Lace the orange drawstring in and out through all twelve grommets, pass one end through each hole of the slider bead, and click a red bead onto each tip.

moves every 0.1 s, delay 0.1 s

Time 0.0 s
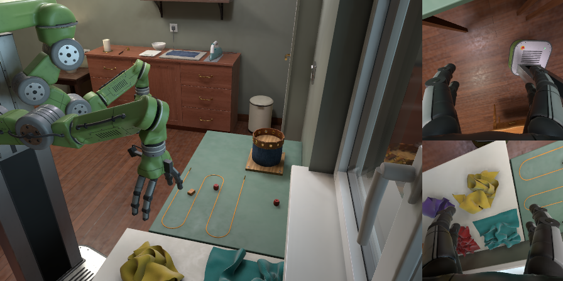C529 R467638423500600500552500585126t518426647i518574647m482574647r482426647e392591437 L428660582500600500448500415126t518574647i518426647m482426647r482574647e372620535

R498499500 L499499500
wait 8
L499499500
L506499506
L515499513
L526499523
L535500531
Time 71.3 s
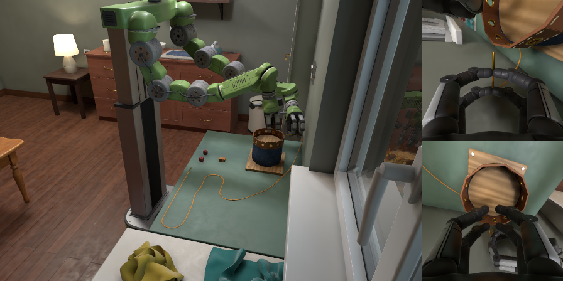C529 R572659570519598500500500600009t518487647i518512646m482512646r482487646e489623584 L601668569500550413497587550000t518507631i518493631m482494631r482506631e532621656

R500520501 L497508503
R500519501 L496507502
R500517501 L494506501
R500513500 L495505501
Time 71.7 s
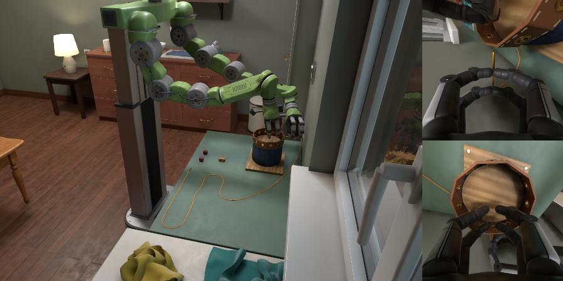C529 R574668571518598500500500600009t518487647i518512646m482512646r482487646e488626584 L601672570500550413497587550000t518507631i518493631m482494631r482506631e532621656

R499508500 L496503501
R499503500
L497499501
hold
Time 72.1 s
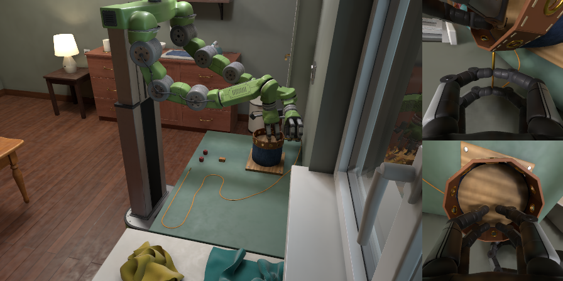C529 R574672570519598500500500600009t518487647i518512646m482512646r482487646e488628584 L600674570501550413497587550000t518507631i518493631m482494631r482506631e532622656

hold
R499500500
L498499501
hold
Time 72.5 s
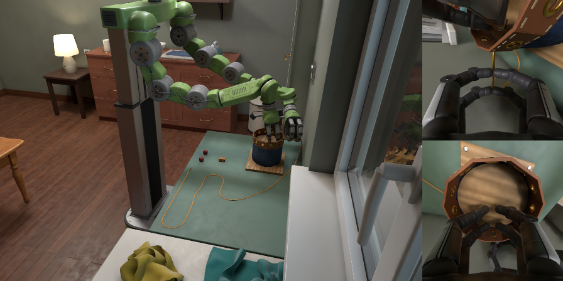C529 R574672570519598500500500600009t518487647i518512646m482512646r482487646e488628584 L600674570501550413497587550000t518507631i518493631m482494631r482506631e532622656

hold
hold
R498499501 L493498502
R499499501 L489498502
R504500502500499499500 L486499502
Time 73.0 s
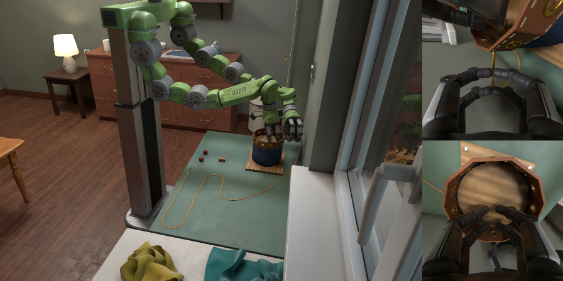C529 R574672570519598500500500600009t518487647i518512646m482512646r482487646e488628584 L600674570501550413497587550000t518507631i518493631m482494631r482506631e531623656

R509501502 L487498501
R510502502 L487500500
R508501501 L488500500
R504500500 L492499500500501500500
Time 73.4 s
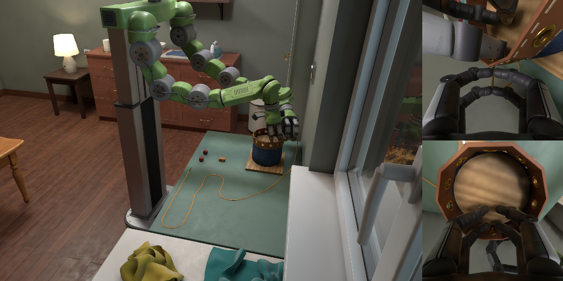C529 R577673571519598500499500600009t518487647i518512646m482512646r482487646e490627584 L595674570501550413497587550000t518507631i518493631m482494631r482506631e526630658

hold
Rm500501500
R503499501i500501500r500498501
Rt500501500i500499500m500499500r500500501 L499500501
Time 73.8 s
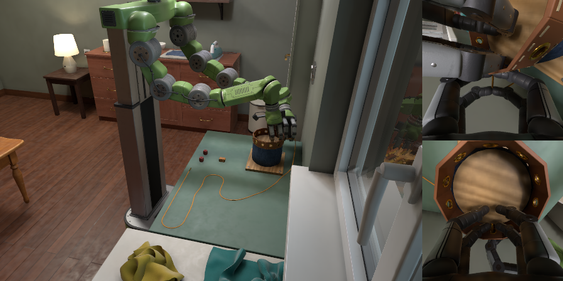C529 R577673571519598500499500600009t518487646i518513646m482512646r482489646e491627584 L593674570500550413498587550000t518507631i518493631m482494631r482506631e524631658

Rt500505500i500496500m500496500r500504500
hold
Rt500505500i500496500m500496500r500502500
R502499501t500505500i500495500m500501500r500499500
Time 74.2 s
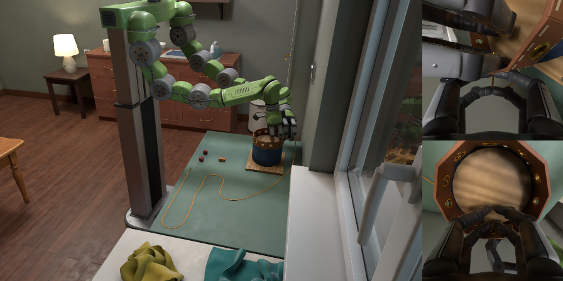C529 R578673571520598500499500600003t518491646i518510646m482509646r482491646e491627584 L593674570500550413498587550000t518507631i518493631m482494631r482506631e524631658

hold
Rt500501499i500498499m500497499r500503499
Rt500504497i500493496m500492497r500508497
Rt500507496i500489494m500488495r500512495
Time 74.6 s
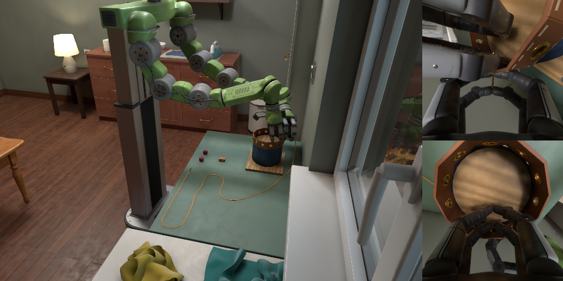C529 R578673571519598500499500600000t518494647i518508647m482509646r482491646e491627584 L593674570500550413498587550000t518507631i518493631m482494631r482506631e524631658

Rt500508496i500488494m500487494r500513494
Ri500489495
hold
hold
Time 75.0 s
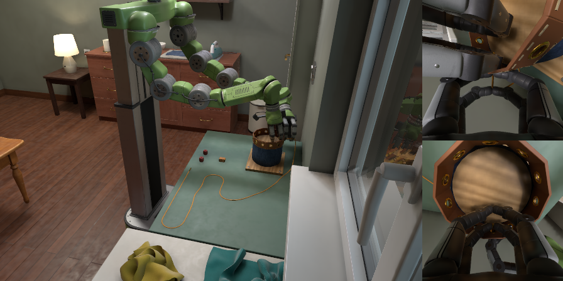C529 R578673571520598500499500600000t518495646i518506645m482508646r482492646e491627584 L593674570500550413497587550000t518507631i518493631m482494631r482506631e524631658

hold
Rt500506497i500491496m500489495r500511495 Lt500493495m500512492r500488492
Rt500501499i500498499m500496498r500504498 Lt500498497i500505495m500505495r500495495
Lt500504499i500497498m500496498r500504498
Rt500501499i500498499 Lt500507500i500492499m500492499r500508499
Ri500498499 Lt500508501i500491500m500491500r500509500
Lt500507501i500494501m500494501r500506501
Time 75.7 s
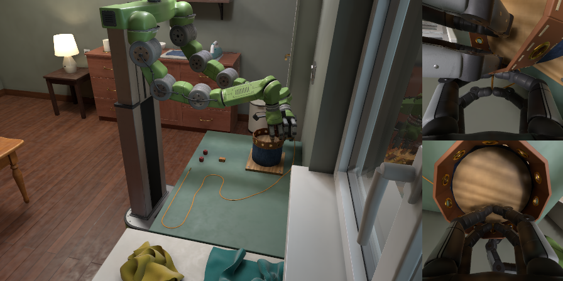C529 R578673571520598500499500600000t518494646i518507646m482508646r482492646e491627584 L593674570500550413497586550003t518510630i518491629m482491630r482509629e524631658

Lt500505501
hold
hold
hold
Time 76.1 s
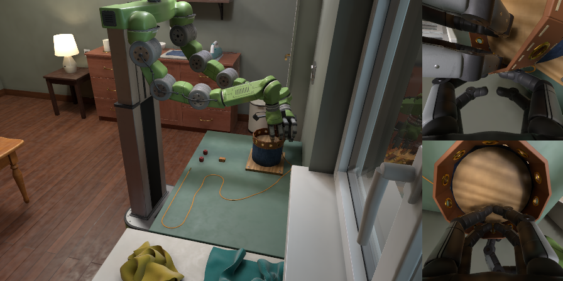C529 R578673571520598500499500600000t518494645i518507646m482508646r482492646e491627584 L593674570500550413498586550016t518517631i518485630m482485630r482515630e524631658

Ri500497499 L501498501t500500501
L504494501
L509488501t500499500
Rt500503500 L513480501t500498499
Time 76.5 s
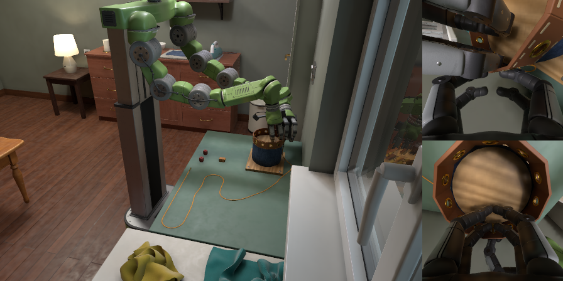C529 R578673571520598500499500600000t518494645i518507646m482508646r482492646e491627584 L594673570500550414497586550016t518517631i518485630m482485630r482515630e525630658

L514473504
L510466512501500500500e505493504
Rt500502499m500495499 L505460520502500500500e501500509
Rt500504498i500493497m500492497r500507497 L502458526
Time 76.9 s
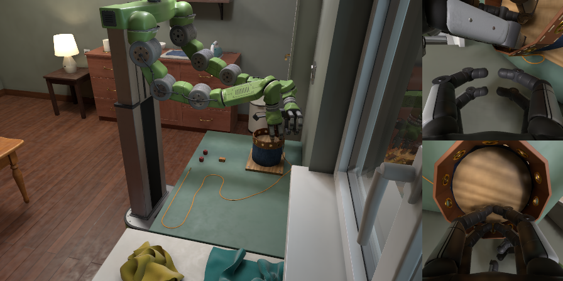C529 R578673571520598500499500600000t518494646i518507646m482508646r482492646e491627584 L599663572500550414497586550014t518515631i518485630m482485630r482515630e528626659

Rt500508496i500488495m500487495r500512495 L501460525500500500500
Rm500487494 L500469521498500501500
Rr500513494 L499479514
Ri500489495 L499490507
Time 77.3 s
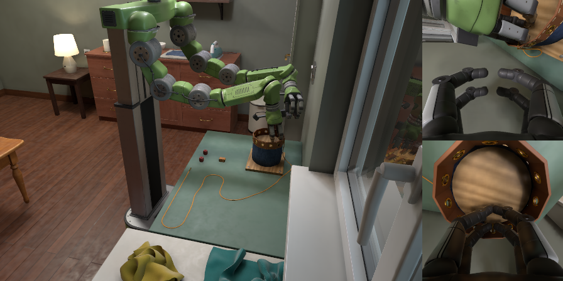C529 R578673571520598500499500600000t518495646i518506646m482507646r482492646e491627584 L599648582501551414497586551014t518515630i518485630m482485630r482515630e527627663

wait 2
Rt500506497i500491496m500490495r500511495
Rt500501499i500498499m500496498r500504498
hold
Rt500501499i500499499 L501500500
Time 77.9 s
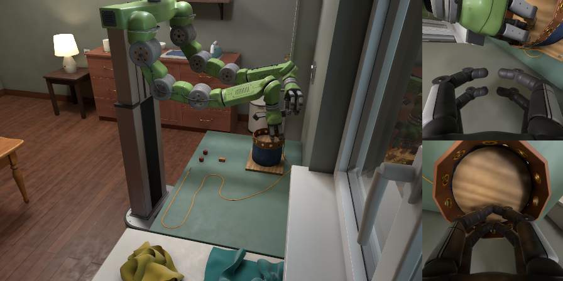C529 R578673571520598500499500600000t518494646i518507646m482508646r482492646e491627584 L599645583500550414497586550014t518515630i518485630m482485630r482515630e528626664

Ri500498499 L501500499
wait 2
L500500501
L500500501
Lt500503504i500496504m500496504r500504504
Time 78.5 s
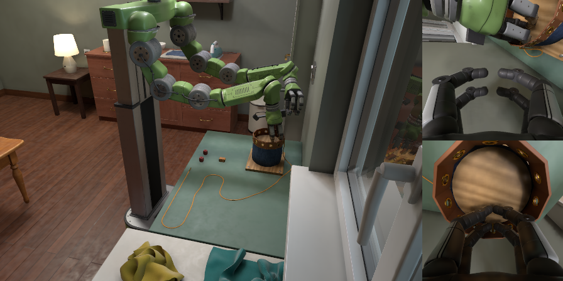C529 R578673571520598500499500600000t518494646i518507646m482508646r482492646e491627584 L600645583500550414497586550014t518515630i518485630m482485630r482515630e528626664

Ri500497499 Lt500517513i500482514m500482514r500518514
Lt500536517i500460518m500460518r500540518
Rt500503499 Lt500548512i500453512m500454512r500547512
Ri500497499 Lt500537504i500460503m500460503r500540503
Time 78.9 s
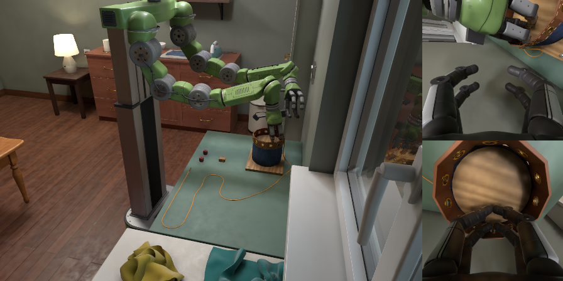C529 R578673571520598500499500600000t518494646i518507646m482508646r482492646e491627584 L600645583500550414497586550067t518541647i518458647m482458648r482542648e528626664

Lt500524498i500476498m500476498r500524498
hold
Lm500497499r500503499
Lt500499500i500501500m500501500r500499500
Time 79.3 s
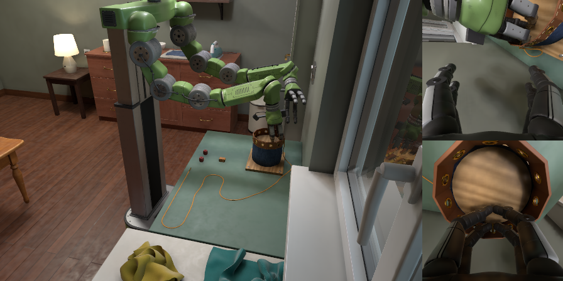C529 R578673571520598500499500600000t518494646i518507646m482508646r482492646e491627584 L600645583500550414497586550126t518574647i518426647m482426647r482574647e528626664

R498499501 Lt500488500i500507500m500507500r500493500
R494499500 Lt500487500i500512500m500511500r500489500
R491498500500499502500r500505498 Lt500490499i500511499m500510499r500490499
R490497499500498504500 Lt500494499i500510499m500509499r500490499
R491496498500497507500 Lt500495499i500511499m500510499r500490499
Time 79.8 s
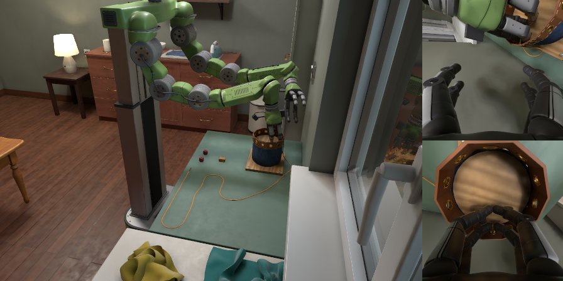C529 R577673571519598500499500600000t518494646i518507646m482508646r482491646e490628584 L600646583500550414497586550108t518561647i518437647m482437647r482563647e528626664

R494494497500496511500 Lt500495500i500512500m500511500r500489500
R496493497500495514500 Lt500495500i500513500m500512500r500488500
R497492497500494515500 Lt500494500i500513500m500512500r500488500
R496492497499494515500 Lt500493500i500512500m500512500r500488500
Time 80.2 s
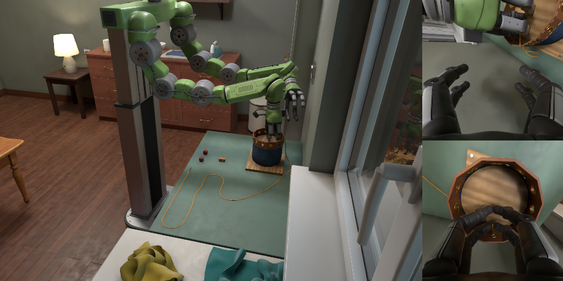C529 R574671570505600501493499600000t518494646i518507646m482508646r482491646e495621583 L600646583500550414497586550088t518555646i518451646m482449647r482550647e528626664

R496491497499494514500 Lt500492500i500512500m500512500r500488500
R494490497497493513500 Lt500491500i500512500m500512500r500488500
R493489496494492511500 Lt500491500i500512500m500512500r500488500
R493489496492491510500 Lt500491500i500512500m500512500r500488500
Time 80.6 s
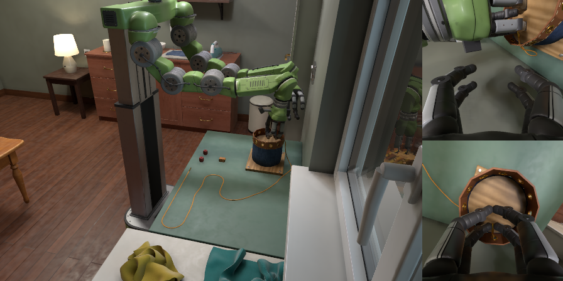C529 R572668568485599499484499599000t518494646i518507646m482508646r482491646e505608582 L600646583500550414497586550064t518545646i518465646m482464647r482536647e528626664

R493489497491491509500 Lt500488500i500512500m500512500r500488500
R493488497491491507500 Lt500488500i500512500m500512500r500488500
R493489497490490506500 Lt500488500i500505500m500511500r500489500
R493490498489490504500 Lt500489500i500505500m500506500r500495500
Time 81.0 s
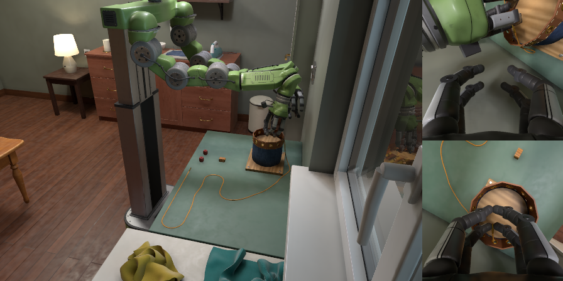C529 R570664566473595485472507596000t518494646i518507646m482508646r482491646e509602585 L600646583500550414497586550036t518531646i518479647m482478647r482522647e528626664

R492491498488490502500 Lt500489500i500503500m500504500r500496500
R492491499488490501500 Lt500499500i500503499m500504499r500497499
R492491498488490501500 Lt500497499i500509497m500509497r500491497
R493492498488490501500 Lt500497500i500501500m500501500r500499500
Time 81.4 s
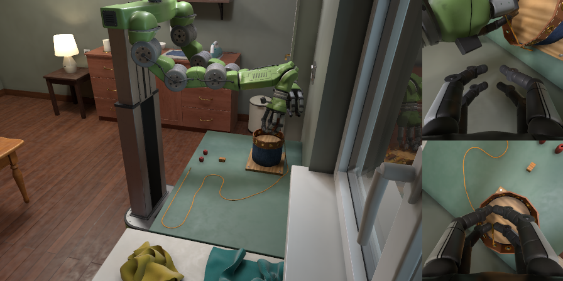C529 R568661565473591468459519589000t518494646i518507646m482508646r482491646e507606590 L600646583500550414497586550020t518519646i518484647m482484647r482516647e528626664

R493493498488489501500 Lm500498501r500502501
R493493498488489501500 Lt500497501
R492492498488490500500 Lt500499499i500502499m500502499r500498499
R491493498488491498500 Lt500499500i500499500m500499500r500501500
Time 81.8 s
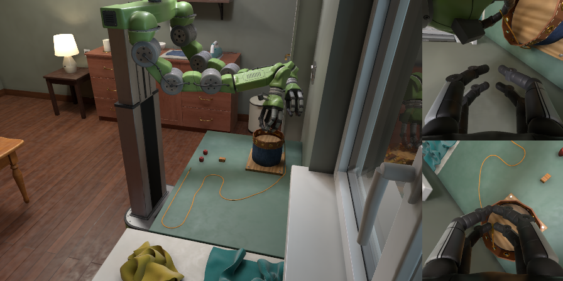C529 R566657563479583448445534576000t518494646i518507646m482508646r482491646e501614595 L600646583500550414497586550015t518516646i518486646m482486647r482514646e528626664

R490493499488491497500 Lt500499500
R489493498488490496500 Li500498501
R489494498488490496500
R489494498488491496500
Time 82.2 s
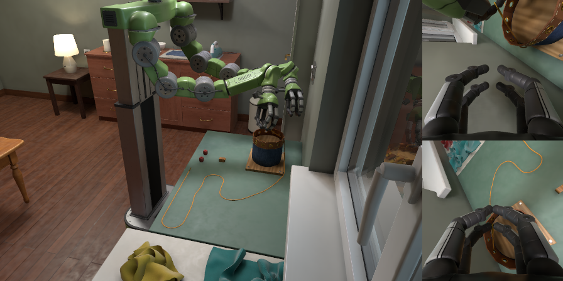C529 R563654562491574433437548561000t518494646i518507646m482508646r482491646e493625599 L600646583500550413497586550014t518515646i518485646m482486646r482515646e528626664

R490494498488491496500
R490494497488491496500
R489494497488491496500
R490494498490492495500
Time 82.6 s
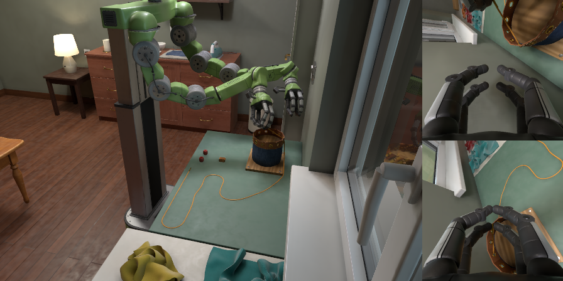C529 R559651561504562421433560544000t518494646i518507646m482508646r482491646e483635601 L600646583500550413497586550014t518515646i518485647m482485646r482515646e528626664

R491495498492494493500
R494495499499499490500
R498496501507504487500
R503497503515510484500
